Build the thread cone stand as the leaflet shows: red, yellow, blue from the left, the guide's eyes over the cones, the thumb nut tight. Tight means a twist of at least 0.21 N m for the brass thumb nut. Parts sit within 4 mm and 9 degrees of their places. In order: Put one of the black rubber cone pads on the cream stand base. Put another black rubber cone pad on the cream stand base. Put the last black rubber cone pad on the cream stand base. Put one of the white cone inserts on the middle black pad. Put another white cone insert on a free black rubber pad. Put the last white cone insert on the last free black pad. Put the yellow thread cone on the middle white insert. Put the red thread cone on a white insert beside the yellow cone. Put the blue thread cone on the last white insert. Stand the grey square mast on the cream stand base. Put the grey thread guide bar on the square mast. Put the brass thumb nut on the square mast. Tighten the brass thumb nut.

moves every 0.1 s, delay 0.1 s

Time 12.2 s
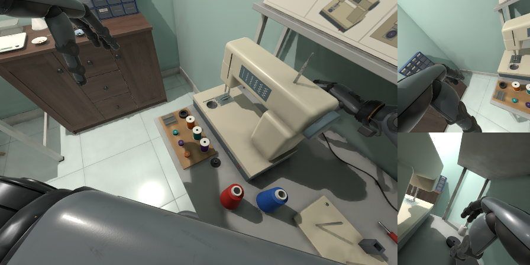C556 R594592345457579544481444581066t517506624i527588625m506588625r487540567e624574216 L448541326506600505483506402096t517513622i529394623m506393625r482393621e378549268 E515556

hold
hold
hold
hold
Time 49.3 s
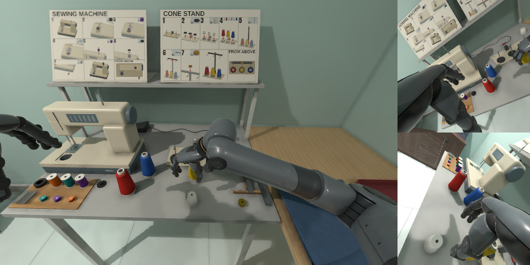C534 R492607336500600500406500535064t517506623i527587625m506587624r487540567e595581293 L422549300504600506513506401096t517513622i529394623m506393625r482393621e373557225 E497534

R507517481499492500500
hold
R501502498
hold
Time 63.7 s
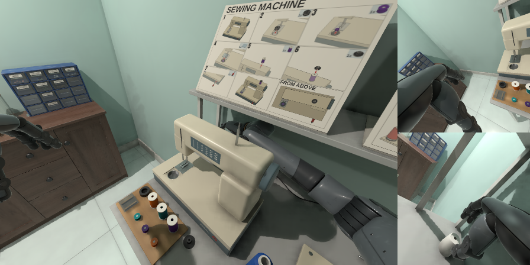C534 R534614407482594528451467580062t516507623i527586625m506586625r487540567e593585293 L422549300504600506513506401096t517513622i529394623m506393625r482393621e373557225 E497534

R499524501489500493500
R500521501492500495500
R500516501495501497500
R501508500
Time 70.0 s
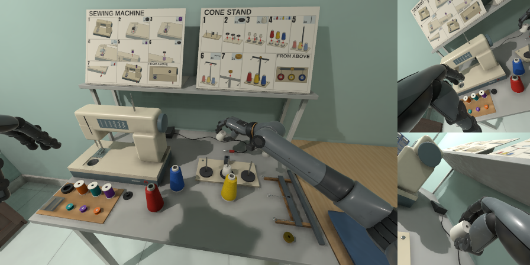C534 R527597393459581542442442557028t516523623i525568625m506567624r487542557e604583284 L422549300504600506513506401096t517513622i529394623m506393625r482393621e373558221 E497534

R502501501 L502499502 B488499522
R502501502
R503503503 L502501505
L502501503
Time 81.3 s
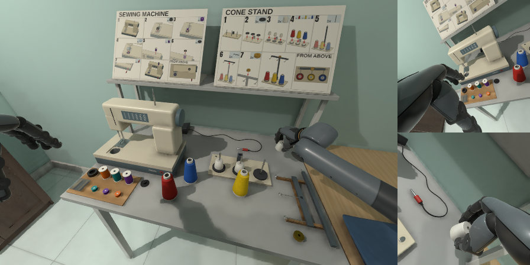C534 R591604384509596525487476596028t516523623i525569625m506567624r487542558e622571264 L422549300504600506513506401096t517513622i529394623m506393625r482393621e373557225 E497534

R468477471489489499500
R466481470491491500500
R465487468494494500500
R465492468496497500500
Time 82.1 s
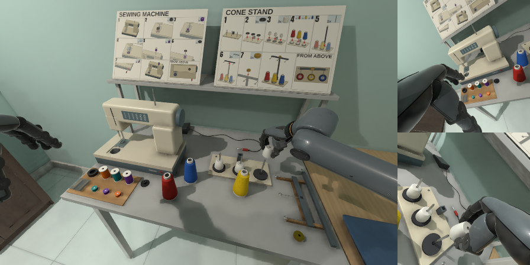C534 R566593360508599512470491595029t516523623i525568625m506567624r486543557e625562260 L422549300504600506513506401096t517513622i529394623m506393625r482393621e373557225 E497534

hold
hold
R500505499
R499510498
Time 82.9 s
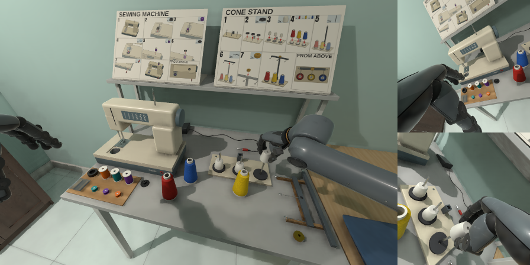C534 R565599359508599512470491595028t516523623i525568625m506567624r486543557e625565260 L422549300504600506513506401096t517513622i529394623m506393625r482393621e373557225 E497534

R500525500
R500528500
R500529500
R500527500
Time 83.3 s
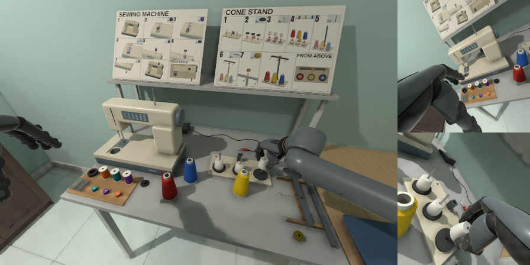C534 R565610360507599511470491595029t516523623i525568625m506567624r486543557e624570259 L422549300504600506513506401096t517513622i529394623m506393625r482393621e373557225 E497534

R500521499
R500514500
hold
R500502500
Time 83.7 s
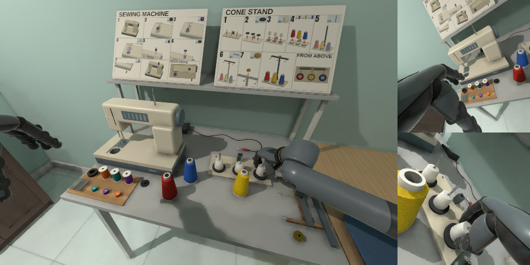C534 R565618359507599511470491595029t516523623i525568625m506567624r486543557e623574258 L422549300504600506513506401096t517513622i529394623m506393625r482393621e373557225 E497534

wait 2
Rt501508499i500495499m500497499
Rt501500500i500499500m500499500
Rt500499500i500501500m500501500
Rt500499500i500502500m500502500
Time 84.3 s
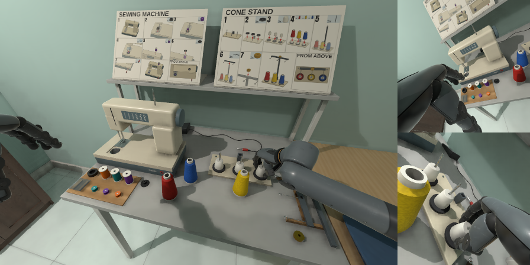C534 R565618360507599512470491595031t517521624i526569625m506567625r486543557e623574258 L422549300504600506513506401096t517513622i529394623m506393625r482393621e373557225 E497534

Rt500498500i500502500m500502500
Rt500498500i500503500m500503500
Rt500492500i501508500m500509500r500499504
Rt500488500i501513500m500514500r500499505
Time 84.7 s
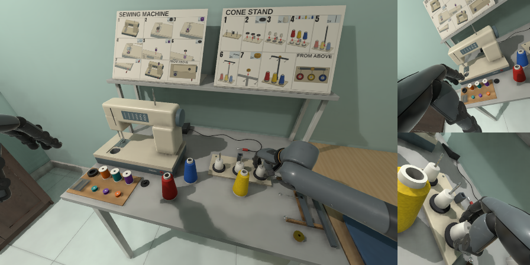C534 R565618359507599512470491595043t516516624i526576625m506575625r487542559e623574258 L422549300504600506513506401096t517513622i529394623m506393625r482393621e373557225 E497534

Ri501512500m500514500r500499505
Rr500499505
Rr500499505
Rm500501500
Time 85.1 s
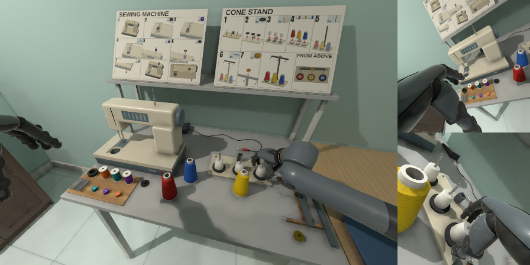C534 R565618359507599512470491595061t516508624i527586625m506586625r487540565e623574258 L422549300504600506513506401096t517513622i529394623m506393625r482393621e373557225 E497534

R500494500
R500483500
R500470500
R500461499e504478503
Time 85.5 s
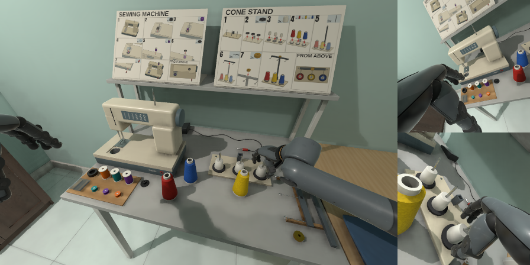C534 R565611359507599512470491595062t516507624i527586625m506586625r487540567e624571258 L422549300504600506513506401096t517513622i529394623m506393625r482393621e373557225 E497534

R496458497499498500500e503476505
R489462493498494501500
R483472488497489501500
R476486484496486501500
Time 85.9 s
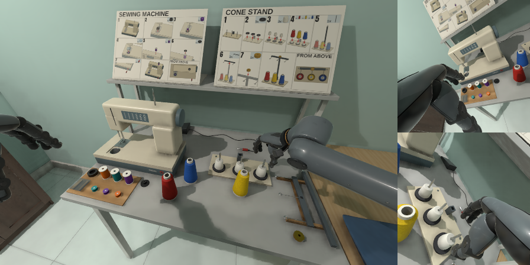C534 R561596356506599510462493592062t516507624i527586625m506586625r487540567e625562260 L422549300504600506513506401096t517513622i529394623m506393625r482393621e373557225 E497534

R473495482495484501500
R472499481495483502500
R472499481496483502500
R472498481496483502500
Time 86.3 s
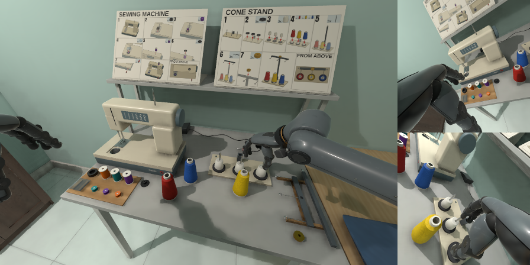C534 R549594348502600505441497581062t516507624i527586625m506586625r487540567e624562262 L422549300504600506513506401096t517513622i529394623m506393625r482393621e373557225 E497534

R475498483496485502500
R480499487496488501500
R487500491497492501500
hold
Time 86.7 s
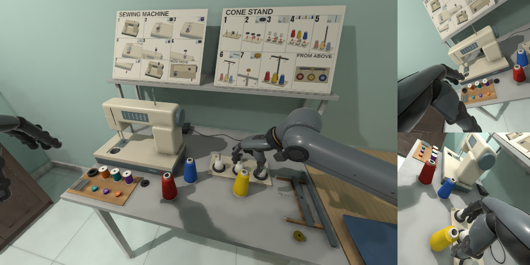C534 R540594342500600500427500569062t516507624i527586625m506586625r487540567e623564266 L422549300504600506513506401096t517513622i529394623m506393625r482393621e373557225 E497534

R499499499500499500500
hold
R500500500
R500505501
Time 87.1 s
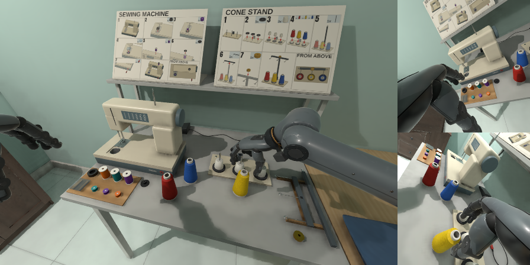C534 R540594342500600500427500568062t516507624i527586625m506586625r487540567e622564266 L422549300504600506513506401096t517513622i529394623m506393625r482393621e373557225 E497534

R501512502
R501520502
R501526500
R500526500
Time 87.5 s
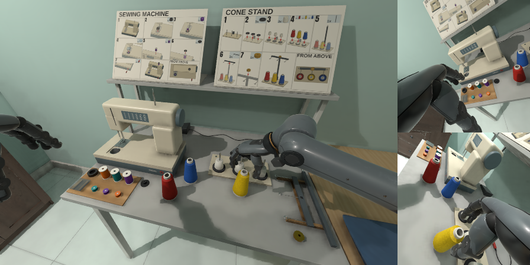C534 R540603342500600500427500568062t516507624i527586625m506586625r487540567e622567265 L422549300504600506513506401096t517513622i529394623m506393625r482393621e373557225 E497534

R500522500
R500515500
hold
hold
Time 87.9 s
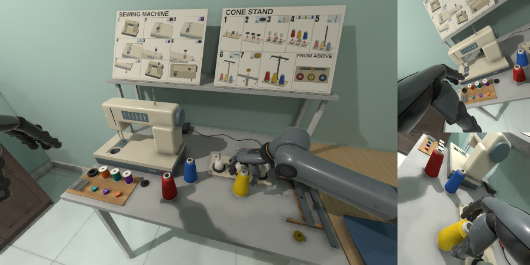C534 R540608342500600500427500568062t516507624i527586625m506586625r487540567e622569264 L422549300504600506513506401096t517513622i529394623m506393625r482393621e373557225 E497534

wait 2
Rt501503500i500499500m500497500
Rt501508500i499493500m500492500
Rt500512500i499490500m500488500
Rt500511500i499490500m500488500
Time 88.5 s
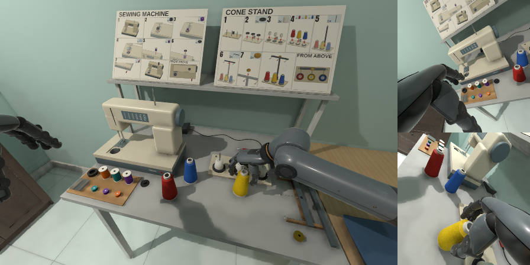C534 R540608342500600500427500568052t517512624i527582625m506581625r487540567e622569264 L422549300504600506513506401096t517513622i529394623m506393625r482393621e373557225 E497534

Rt500510500i499488500m500489500
Rt500502499i500497499m500498499
Rt501509498i500496498m500497498r500500498
Rt501518496i500493498m500494497r500500497
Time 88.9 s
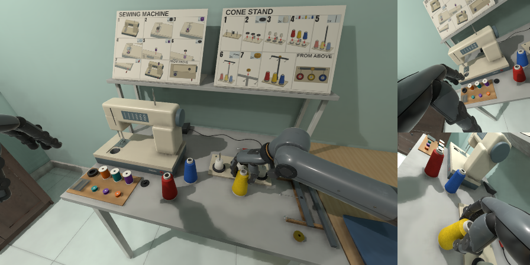C534 R540608342500600500427500568038t517518624i526574625m506572625r487540566e622569264 L422549300504600506513506401096t517513622i529394623m506393625r482393621e373557225 E497534

R500499500t502520496i499491499m500492498
R500492500t502520495i499489498m500490497r500500497
R500481501t502520496i499488498r500500497
R500467502500501500500m500489497r500500497
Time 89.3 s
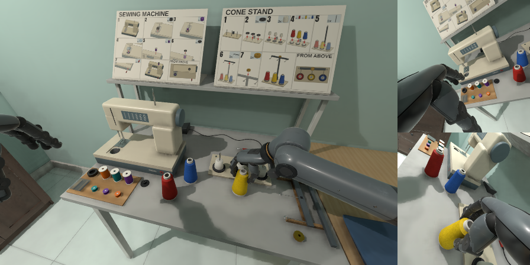C534 R540606342500600500427500568035t517521623i526574625m506572624r487540563e622568264 L422549300504600506513506401096t517513622i529394623m506393625r482393621e373557225 E497534

R501455505500502500500r500500497
R502449510500504500500
R503450517500506500500r500501497
R505462531500510500500
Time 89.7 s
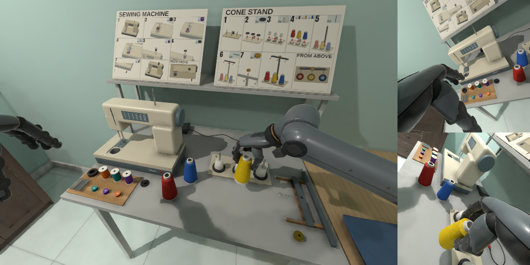C534 R541587346500600500430500571035t517520623i526573625m506571624r487541559e621562270 L422549300504600506513506401096t517513622i529394623m506393625r482393621e373557225 E497534

R507477543500514500500
R507490542500514500500t502521495m500491497r500501499
R506498533500511500500
R504500518501507500500
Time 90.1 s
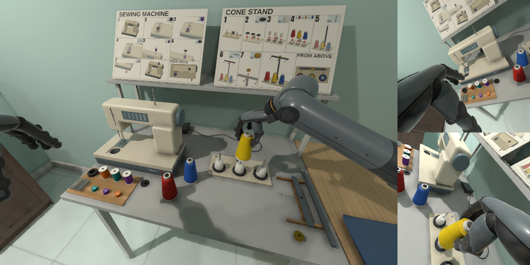C534 R543578362500600499444501583035t517520623i526573625m506571624r487542557e614562281 L422549300504600506513506401096t517513622i529394623m506393625r482393621e373557224 E497534

hold
hold
hold
R500506499
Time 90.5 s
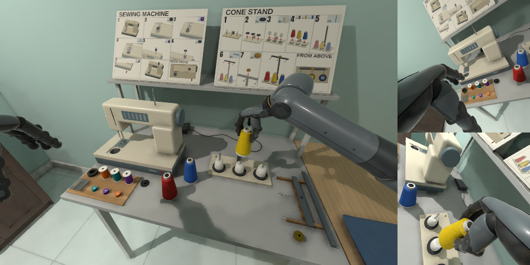C534 R544578365500600500447500585035t517520623i526573625m506571624r487542557e614562282 L422549300504600506513506401096t517513622i529394623m506393625r482393621e373557225 E497534

R501513498
R501521497
R501527498
R500529499
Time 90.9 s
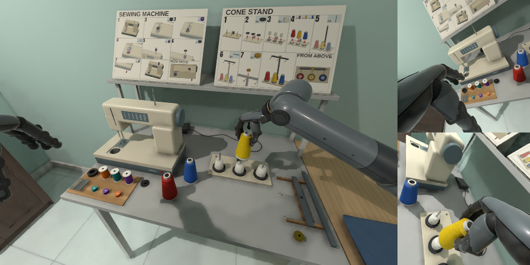C534 R544585364500600500447500585035t517520623i526573625m506571624r487542557e615565279 L422549300504600506513506401096t517513622i529394623m506393625r482393621e373557225 E497534

R500529500
R500529500e502507494
R500527500
R500520500
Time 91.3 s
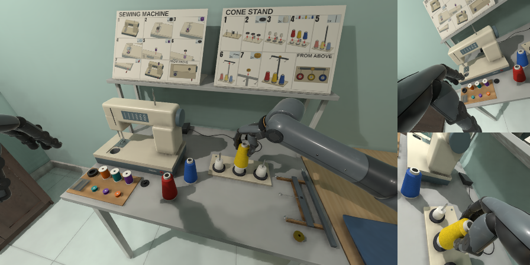C534 R544598364500600500447500585035t517520623i526573625m506571624r487542557e616569277 L422549300504600506513506401096t517513622i529394623m506393625r482393621e373557224 E497534

R500514499
R500506500
hold
hold
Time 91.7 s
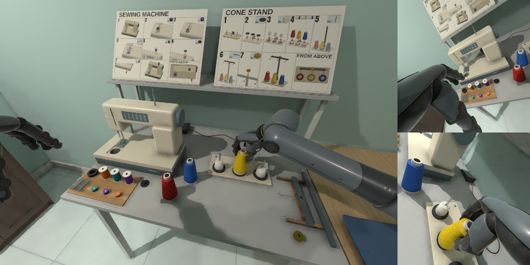C534 R544603364500600500447500585035t517520623i526573625m506571624r487542557e616570276 L422549300504600506513506401096t517513622i529394623m506393625r482393621e373557224 E497534

R500500499
Rt501516496i499491498m500493498
Rt500505499i500497499m500498499
Rt500499500i500501500m500501500
